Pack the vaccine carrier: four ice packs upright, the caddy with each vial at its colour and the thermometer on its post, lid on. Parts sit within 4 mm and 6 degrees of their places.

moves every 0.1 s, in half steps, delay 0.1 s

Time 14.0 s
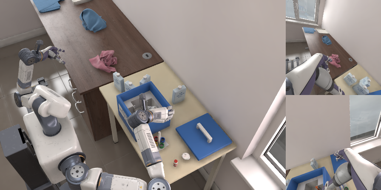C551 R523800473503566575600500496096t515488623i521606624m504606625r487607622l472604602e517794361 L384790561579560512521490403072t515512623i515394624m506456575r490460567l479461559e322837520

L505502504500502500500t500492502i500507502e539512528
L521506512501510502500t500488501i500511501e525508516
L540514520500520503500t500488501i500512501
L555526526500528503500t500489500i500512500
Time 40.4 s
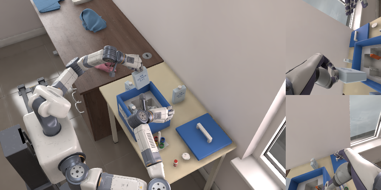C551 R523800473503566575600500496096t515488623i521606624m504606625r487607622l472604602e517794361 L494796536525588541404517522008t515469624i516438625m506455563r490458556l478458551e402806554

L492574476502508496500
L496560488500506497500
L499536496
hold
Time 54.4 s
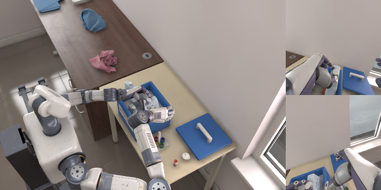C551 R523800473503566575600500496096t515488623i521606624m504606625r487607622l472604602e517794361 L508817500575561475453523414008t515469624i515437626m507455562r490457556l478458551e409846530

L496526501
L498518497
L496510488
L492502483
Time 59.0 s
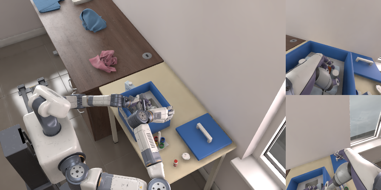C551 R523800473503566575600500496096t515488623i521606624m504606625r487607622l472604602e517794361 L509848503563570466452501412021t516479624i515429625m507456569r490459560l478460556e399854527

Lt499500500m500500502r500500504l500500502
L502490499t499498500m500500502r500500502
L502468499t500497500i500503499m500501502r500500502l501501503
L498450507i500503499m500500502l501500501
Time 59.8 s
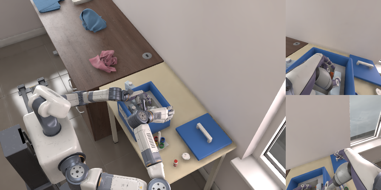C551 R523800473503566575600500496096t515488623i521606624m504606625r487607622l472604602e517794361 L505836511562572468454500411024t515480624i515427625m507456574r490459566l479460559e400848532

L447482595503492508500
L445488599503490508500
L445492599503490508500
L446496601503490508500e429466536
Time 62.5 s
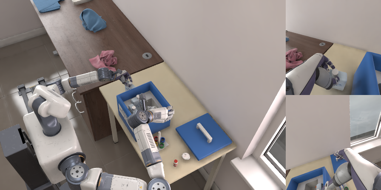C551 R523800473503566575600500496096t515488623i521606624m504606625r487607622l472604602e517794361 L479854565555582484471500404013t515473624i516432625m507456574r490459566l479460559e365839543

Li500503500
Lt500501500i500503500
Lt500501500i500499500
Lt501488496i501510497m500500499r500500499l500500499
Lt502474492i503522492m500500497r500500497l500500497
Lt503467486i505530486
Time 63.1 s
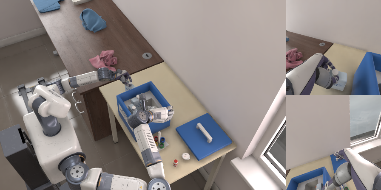C551 R523800473503566575600500496096t515488623i521606624m504606625r487607622l472604602e517794361 L479854565555582484471500404009t515470624i516436625m507456574r490459566l479460559e365839543

Li505529487m500500497r500500497
Li506530487m500500497r500500497l501499498
Lm500500497l501499498
Lt504470487m500500497r500500497l501499498
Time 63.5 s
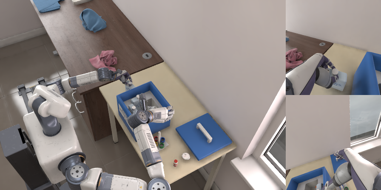C551 R523800473503566575600500496096t515488623i521606624m504606625r487607622l472604602e517794361 L479854565555582484471500404007t514468623i515436625m507456569r490459561l479460555e365839543

Li506531486m500500497l500500498
L500488500m500500497r500499497l500500498
L500466500
L500432500503502500500m500500497r500499498l500499498
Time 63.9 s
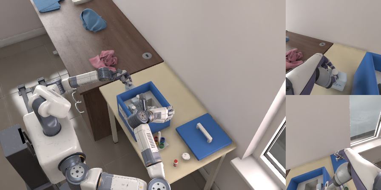C551 R523800473503566575600500496096t515488623i521606624m504606625r487607622l472604602e517794361 L479852565555582484471500404007t514468624i515436625m507456566r490459558l479459553e366838543

L502404499504504502500e520462527
L505388496504506502500m500499498r500499498e530456530
L507384492504506502500
L508382491505508504500
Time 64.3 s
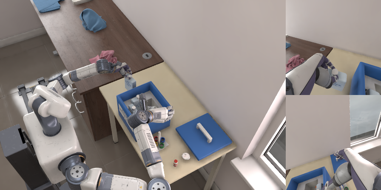C551 R523800473503566575600500496096t515488623i521606624m504606625r487607622l472604602e517794361 L480831565553583484468502405007t514468624i515436625m507455563r490458556l478458551e372831549

L512384486505508504500
L517382482505508504500
L522384476507508502500
L528386471507508502500
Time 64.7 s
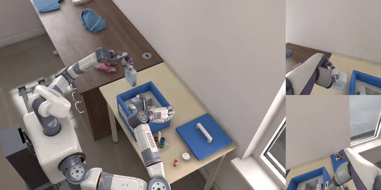C551 R523800473503566575600500496096t515488623i521606624m504606625r487607622l472604602e517794362 L483808561550585485463505407007t514468624i515436625m507455563r490458556l478458551e385822552

L534392465507508502500
L542400456507508502500
L551410444507508502500
L562430433507506502500
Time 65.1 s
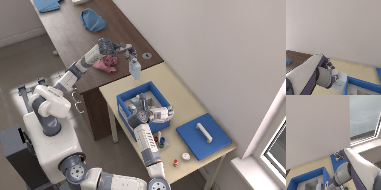C551 R523800473503566575600500496096t515488623i521606624m504606625r487607622l472604602e517794362 L491788553547587486457508410007t514468624i515436625m507455563r490458556l478458551e404810552

L571456424507506502500
L575488421507506502500e574476469
L574522422507508502500e557498469
L567552429506508501500e543520470
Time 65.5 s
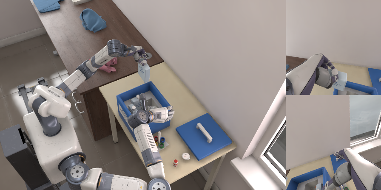C551 R523800473503566575600500496096t515488623i521606624m504606625r487607622l472604602e517794362 L504783539545588488454511412007t514468624i515436625m507455563r490458556l478458551e417805547

L557576439506506501500e528540474
L542588456506506501500e511546482
L529592468506506501500e496552488
L515578484e486546495
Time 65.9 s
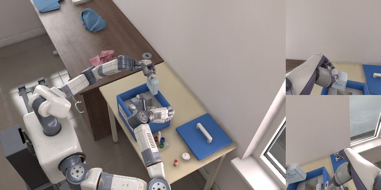C551 R523801473503566575600500496096t515488623i521606624m504606625r487607622l472604602e517794361 L515799528543589489449514415007t514468624i515436625m507455563r490458556l478458551e424811542

L504560492503502500500e484534499
L499534498
L499514498
hold
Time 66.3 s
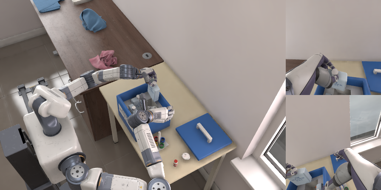C551 R523800473503566575600500496096t515488623i521606624m504606625r487607622l472604602e517794362 L516811526543590490448515416007t515468624i515436625m507455563r490458556l478458551e421819541

hold
hold
hold
hold
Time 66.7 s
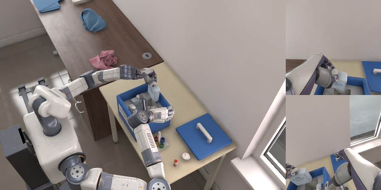C551 R523800473503566575600500496096t515488623i521606624m504606625r487607622l472604602e517794362 L516811526543590490448515416007t515468624i515436625m507455563r490458556l478458551e421819541

hold
hold
Lt506470487r499499500
hold
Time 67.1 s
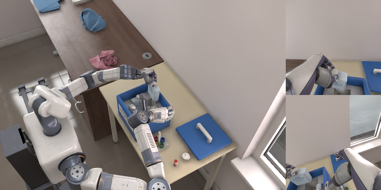C551 R523800473503566575600500496096t515488623i521606624m504606625r487607622l472604602e517794362 L516811526543590490448515416007t515468624i515436625m507455563r490458556l478458551e421819541

hold
L497508492500498500500
L495522486500496500500
L492534483
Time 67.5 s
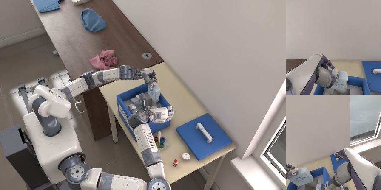C551 R523800473503566575600500496096t515488623i521606624m504606625r487607622l472604602e517794362 L516812525543590490449515415008t517468624i515436625m507455563r489457556l478458551e421819541

L492534486500498500500t502470487i506530486
L493532490500498500500
L495528496
L502520499
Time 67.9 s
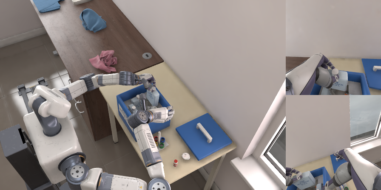C551 R523800473503566575600500496096t515488623i521606624m504606625r487607622l472604602e517794362 L515819523543590491451515414008t517468624i515436625m507455563r489457556l478458551e419824540

L508512497
L514504492
L516502485
L516502481
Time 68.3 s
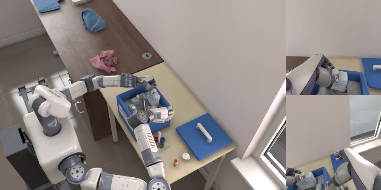C551 R523800473503566575600500496096t515488623i521606624m504606625r487607622l472604602e517794362 L517822522543590491450515414008t516468624i515436625m507455563r489457556l478458551e419826539

L512506479
L505514486
L499522498497500500500
L493528510490500497500e475516506
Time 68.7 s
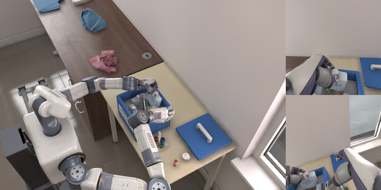C551 R523800473503566575600500496096t515488623i521606624m504606625r487607622l472604602e517794362 L519825519543590491450515414008t516468624i515436625m507455563r489457556l478458551e422826537

L490528520484498492500e463522510
L486528525481498492500e458524511
L486534525480498493500e457526510
L489538526478500494500
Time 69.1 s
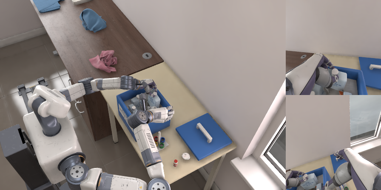C551 R523800473503566575600500496096t515488623i521606624m504606625r487607622l472604602e517794361 L517831523548586480452506413007t515468624i515436625m507455563r489457556l478458551e414832539

L490538523481500494500
L492544513489500496500
L495554504
L499556498
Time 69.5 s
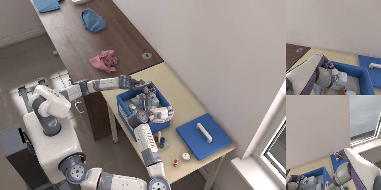C551 R523800473503566575600500496096t515488623i521606624m504606625r487607622l472604602e517794361 L515839526550582472452500412008t515468624i515436625m507455563r489457556l478458551e408836539

L500548500
L500526500500498500500
hold
hold
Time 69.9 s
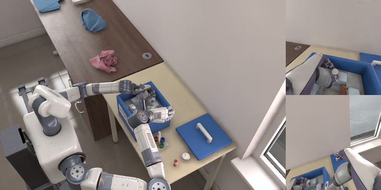C551 R523800473503566575600500496096t515488623i521606624m504606625r487607622l472604602e517794361 L515847526551582473452500412007t515468624i515436625m507455563r489457556l478458551e405840538

hold
hold
R508482487500496500500 L500500500
R514464469500490500500
R527448447503482500500
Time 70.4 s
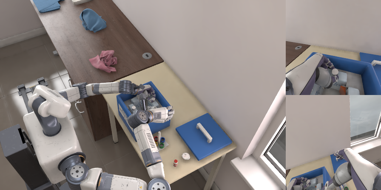C551 R524798471502566575600500498096t515488623i521606624m504606625r487607622l472604602e516793358 L515847526550582472452500412008t515468624i515436625m507455563r489457556l478458551e405840538

R534442432503476500500 Lt503470488i506531486
R540438420501472502500
R539440418500470500500
R543442417502470499500
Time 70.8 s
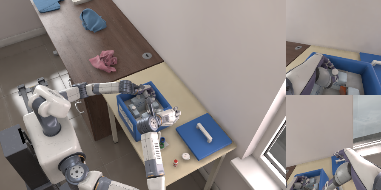C551 R530787457489566575599500515096t515488623i521606624m504606625r487607622l472604602e510790340 L515847526550582473452500412008t515468624i515436625m507455563r489457556l478458551e405840538

R543444418503470500500
R543450418501472502500
R538458424501476502500
R530472437500482500500
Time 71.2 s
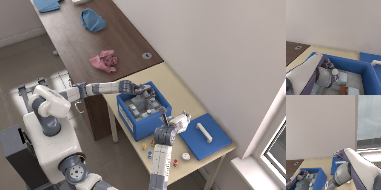C551 R538776440474565572594500534096t515488623i521606624m504606625r487607622l472604602e505790329 L515847526550582473452500412008t515469624i515437625m507455563r489457556l478458551e405840538

R522488453500486500500
R512498473500492500500
hold
hold
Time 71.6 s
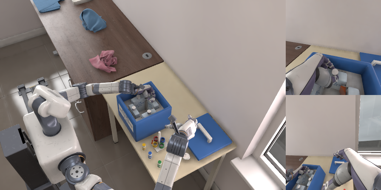C551 R542773432468564570591500542096t515488623i521606624m504606625r487607622l472604602e503790327 L515847526550582473452500412008t515469624i515437625m507455563r489457556l478458551e405840538

hold
hold
hold
R500500500501500502500
R497498502504500505500
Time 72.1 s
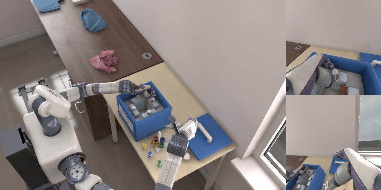C551 R542773432468564570591500542096t515488623i521606624m504606625r487607622l472604602e503790327 L515847526550582473452500412008t515469624i515437625m507455563r489457556l478458551e405840538

R493494508506500511500
R488490511509502516500
R485484514514502522500e498498497
R481480514519502528500e496498495
